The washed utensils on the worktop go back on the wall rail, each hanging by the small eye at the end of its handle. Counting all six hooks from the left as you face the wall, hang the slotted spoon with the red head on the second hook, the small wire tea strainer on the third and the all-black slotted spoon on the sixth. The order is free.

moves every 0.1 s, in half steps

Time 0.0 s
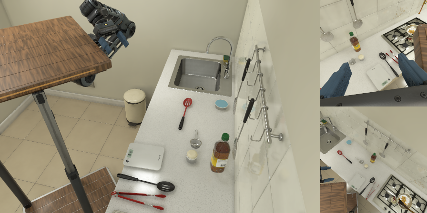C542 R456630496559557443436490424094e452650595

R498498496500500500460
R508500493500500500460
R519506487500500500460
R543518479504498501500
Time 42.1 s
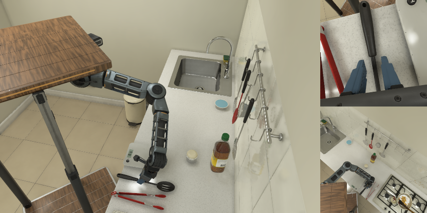C542 R478788423460591511527500596032e497701500

R504522498500500497500
R498508499
R497500500
hold
R497496500500500500468
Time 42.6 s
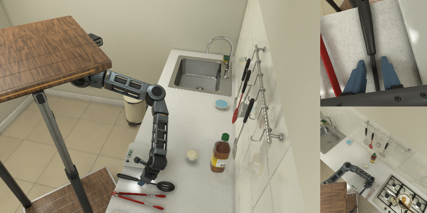C542 R479791423461591511527500596032e496703499

hold
hold
hold
hold
hold
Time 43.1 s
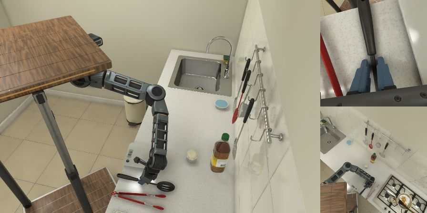C542 R479790422461591511527500596014e496703499

hold
hold
hold
hold
R497482500
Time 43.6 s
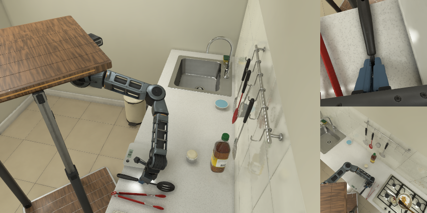C542 R479790423460591511527500596008e496703499

R497462500
R500430500e512458511
R502402501e515440513
R503380502e514430518
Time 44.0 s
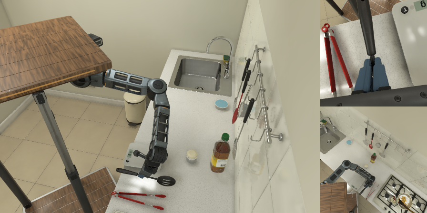C542 R479774423461591511527500596008e499695501

R504368505500502500500e512426521
R508362506501510498500e508422509
R510366507502522497500e504420501
R511376508499542494500e499422487
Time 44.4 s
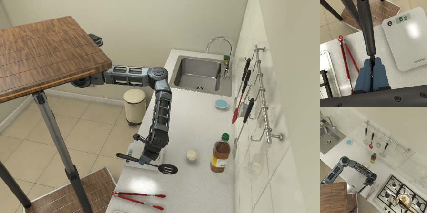C542 R481745424464592515539500592008e501678503

R516386509499560492500e495426479
R518402509499568492500e493436472
R518412506497572490500e491440478
R518416506495572489500
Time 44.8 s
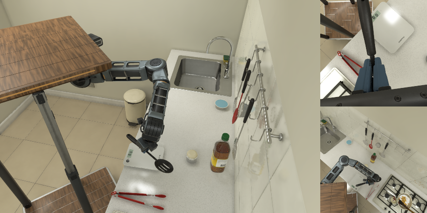C542 R486724426483595527579497561008e499663499

R519418504494572491500
R519418501493572492500e492454501
R520420500493572492500e491454508
R521420498493572492500e491456516
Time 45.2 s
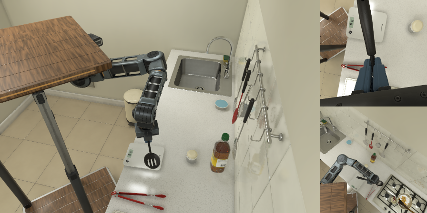C542 R491707426504597525599494510008e497652500

R521422498494572495500e493466517
R522424497495574496500e493468520
R524424495497574498500e493470520
R523424492498574499500e493474517
